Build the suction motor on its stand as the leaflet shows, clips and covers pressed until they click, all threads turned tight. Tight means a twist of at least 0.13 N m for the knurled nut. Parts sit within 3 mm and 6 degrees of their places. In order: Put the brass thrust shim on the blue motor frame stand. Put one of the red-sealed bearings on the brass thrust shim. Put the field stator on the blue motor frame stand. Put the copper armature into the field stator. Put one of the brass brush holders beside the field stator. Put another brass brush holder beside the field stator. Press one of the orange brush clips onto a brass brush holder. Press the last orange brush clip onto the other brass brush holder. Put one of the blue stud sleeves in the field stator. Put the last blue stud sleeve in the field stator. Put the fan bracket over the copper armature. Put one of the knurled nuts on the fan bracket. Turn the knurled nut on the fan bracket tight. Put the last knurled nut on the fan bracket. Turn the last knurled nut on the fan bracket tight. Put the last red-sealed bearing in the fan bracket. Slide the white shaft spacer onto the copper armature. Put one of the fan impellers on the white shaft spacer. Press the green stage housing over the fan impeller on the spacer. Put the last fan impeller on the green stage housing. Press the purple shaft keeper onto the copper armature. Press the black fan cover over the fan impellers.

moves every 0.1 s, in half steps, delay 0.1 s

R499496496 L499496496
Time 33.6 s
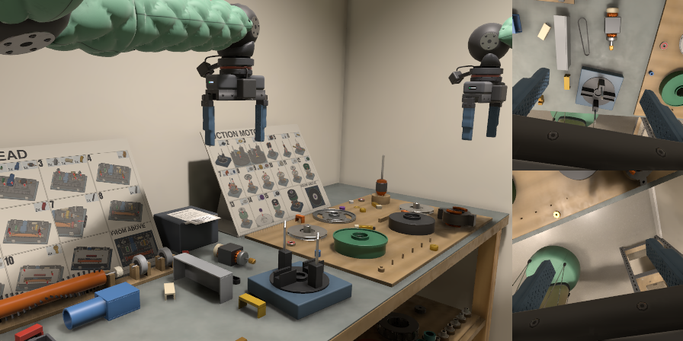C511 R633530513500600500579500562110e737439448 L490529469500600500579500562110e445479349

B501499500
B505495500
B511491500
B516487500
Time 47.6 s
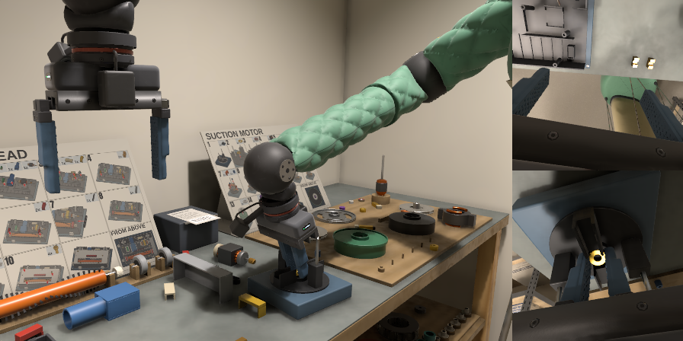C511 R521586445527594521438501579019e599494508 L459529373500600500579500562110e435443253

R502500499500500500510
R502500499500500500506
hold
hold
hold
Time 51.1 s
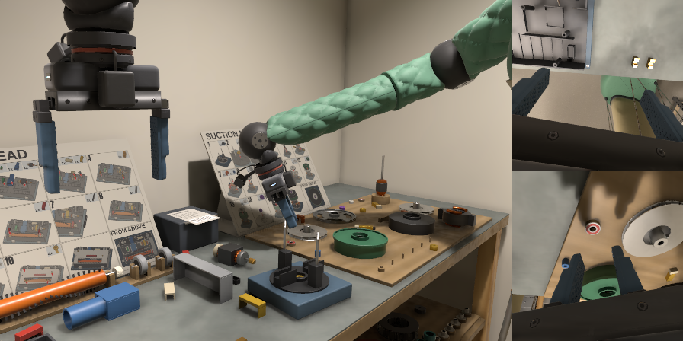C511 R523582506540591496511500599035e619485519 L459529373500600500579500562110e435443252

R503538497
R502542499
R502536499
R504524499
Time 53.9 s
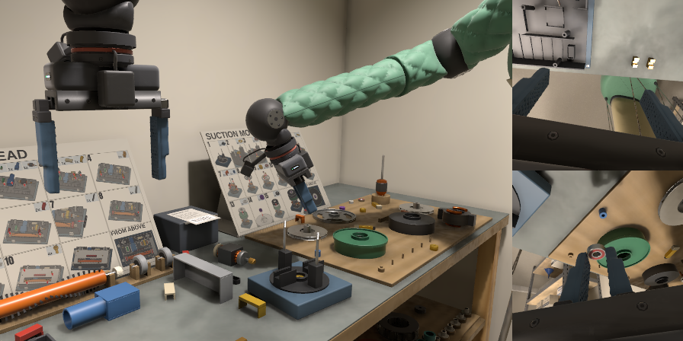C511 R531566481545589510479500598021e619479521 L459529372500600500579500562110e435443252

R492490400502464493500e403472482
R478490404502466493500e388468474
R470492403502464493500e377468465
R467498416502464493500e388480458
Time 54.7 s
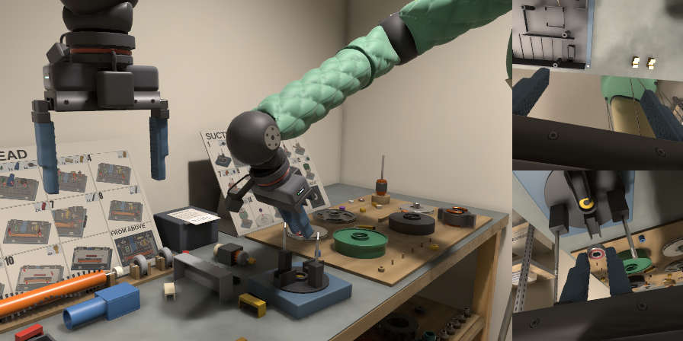C511 R522569446543584534438500578021e583472510 L459529372500600500579500562110e435443253

R501534498
R500528500
R501524498
R501512498
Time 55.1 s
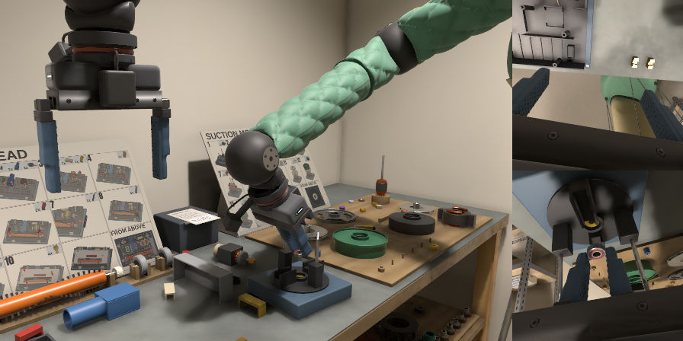C511 R522576445543584534438500578021e582478507 L459529373500600500579500562110e435443253

R502504499
hold
hold
R504510501
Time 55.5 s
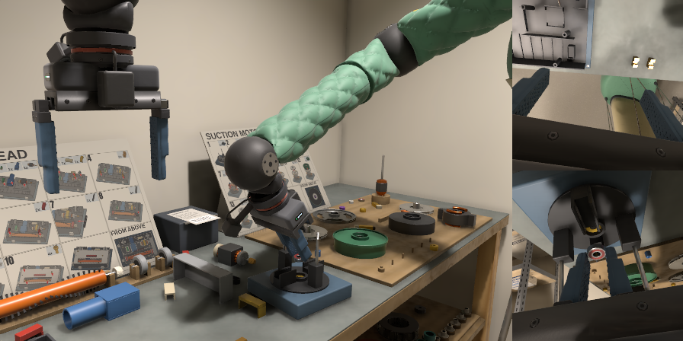C511 R522578445542584534438500578021e581479506 L459529372500600500579500562110e435443253

R505522503
R506528500502500499500
R506526500
R504520499e488510489
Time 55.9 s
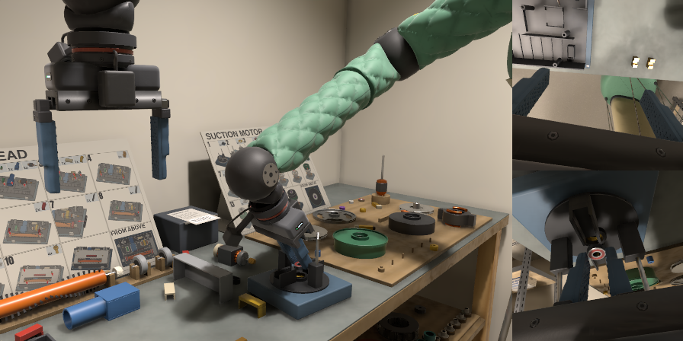C511 R522582446543584534438500578021e581481505 L459529373500600500579500562110e435443253

R502512499
R499504498
hold
R501498498499500502500
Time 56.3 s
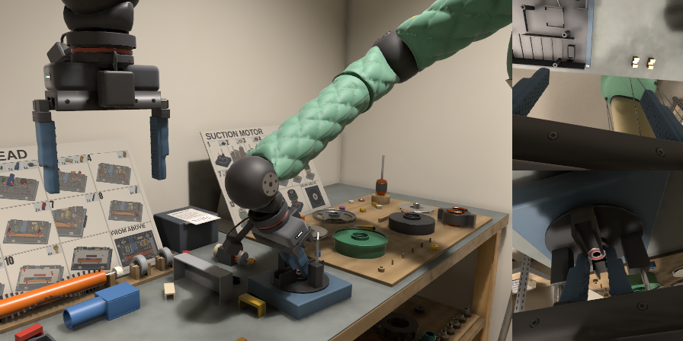C511 R522585445543584534438500578021e581483504 L459529372500600500579500562110e435443253

R501498498497500505500
R502498499492500509500
R502500501487500514500
R504502501488500516500
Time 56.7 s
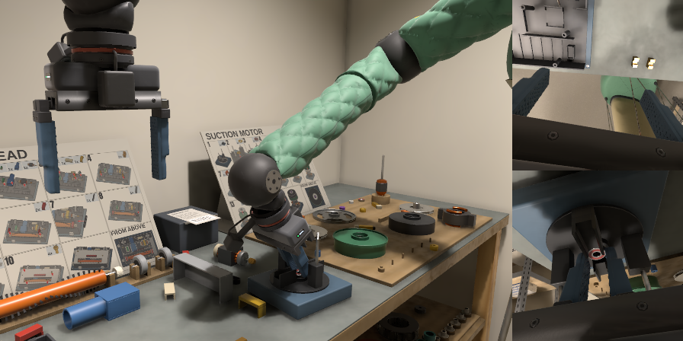C511 R522586445539587531438500578021e583483505 L459529373500600500579500562110e435443253

R504502501489500514500
R502500501494500508500
hold
hold
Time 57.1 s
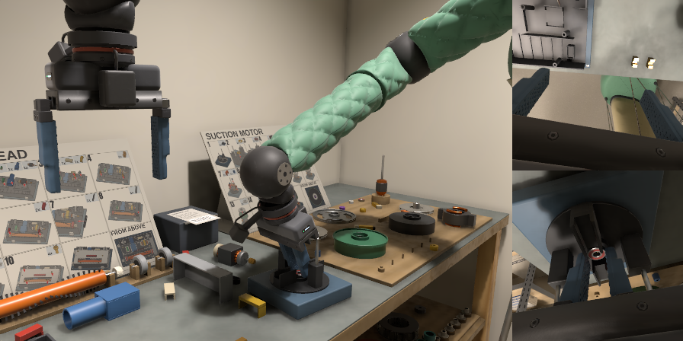C511 R522586446532591525438500578021e589483509 L459529373500600500579500562110e435443253

hold
R504498499500500500510
R504498499500500500506
hold
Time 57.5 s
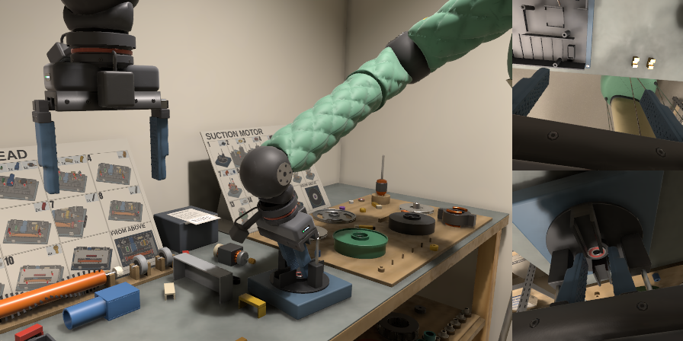C511 R522586445532591525438500578031e589483509 L459529372500600500579500562110e435443253

hold
hold
hold
R504482499
R504462499
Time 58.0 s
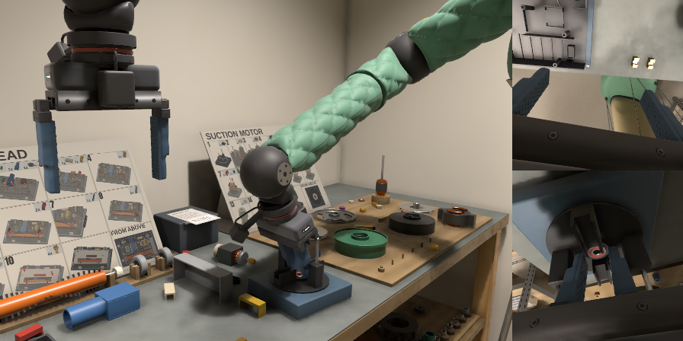C511 R522586445532591526438500578027e589483509 L459529373500600500579500562110e435443253

R502436501e495466512
R505420503501502502503e499456517
R523418516499506502500
R543426533499512502507
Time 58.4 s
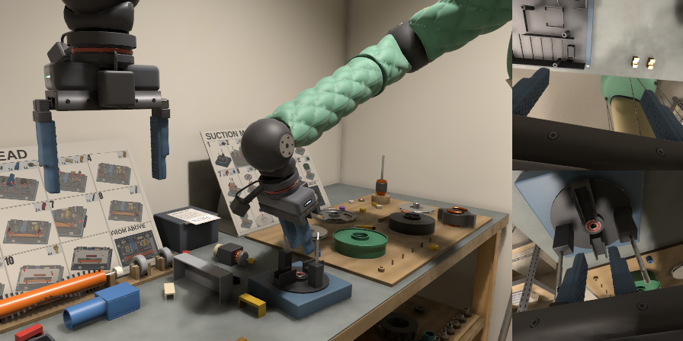C511 R523572446531591525438499579027e590476512 L459529373500600500579500562110e435443253

R565458552497522505500
R581488564498528507505
R590506572498530507500e619492538
R592508573498530509504e622486533
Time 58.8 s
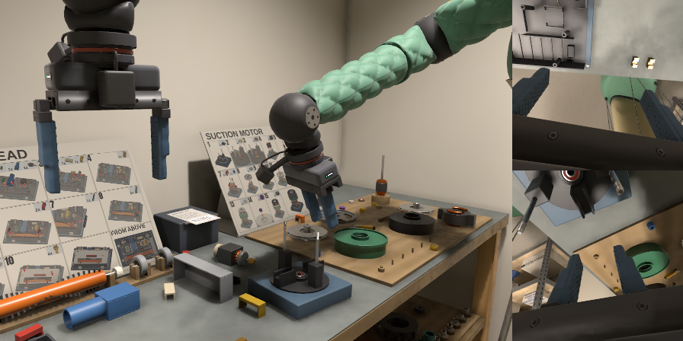C511 R536565458531593519452498588039e608471521 L459529373500600500579500562110e435443253

R587508570498530509500
R590508572496530507505
R587508570496530507500
R588508572498530509504e626488505
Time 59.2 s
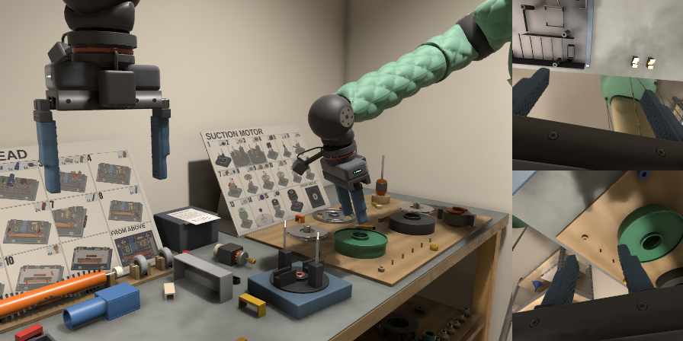C511 R554568473529595510472498596048e635468527 L459529373500600500579500562110e435443252

R587510570498530509500e618484499
R587510570498528507505e617480495
R588508574496530507500e619480488
R586508573498530509504e611482482
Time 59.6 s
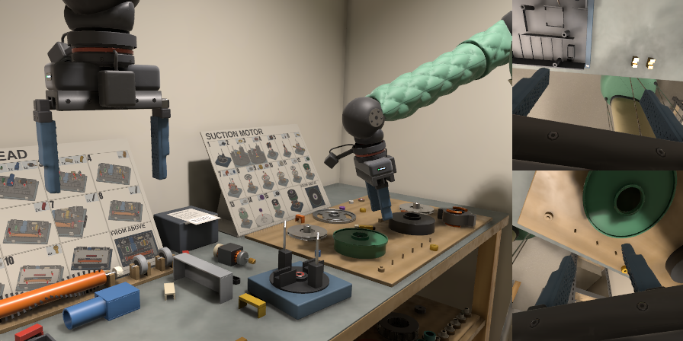C511 R572570488524597503494499600057e663465527 L459529373500600500579500562110e435443252

R585508571500530508500e608480479
R588508574502530508505e603480474
R586508575502528508500e596480472
R586508575505528509505e589478470
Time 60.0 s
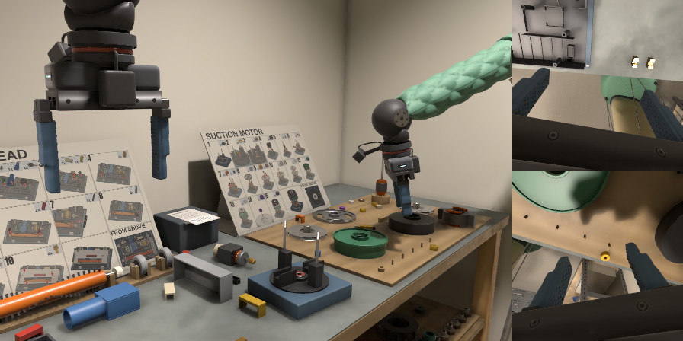C511 R590572504519598498516499599066e688460523 L459529373500600500579500562110e435443252

R588508574505530509500e584480467
R588508574504530507504e578480467
R586510573504530507500e566484468
R584508574505530509505e563482467
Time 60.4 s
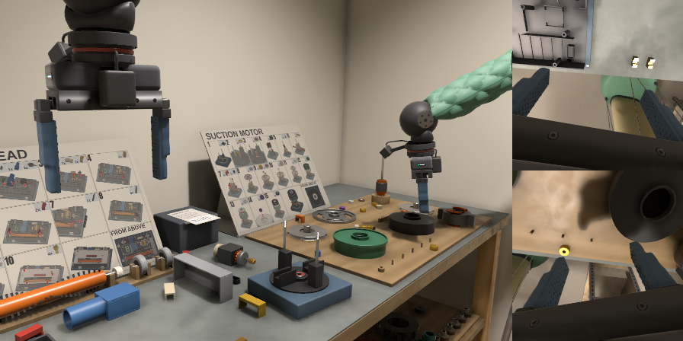C511 R608574520512599497536498593075e707455516 L459529373500600500579500562110e435443252

R584506574505530509500e558480469
R586506575505530509504
R584508574504528507500
R584508574504528507504
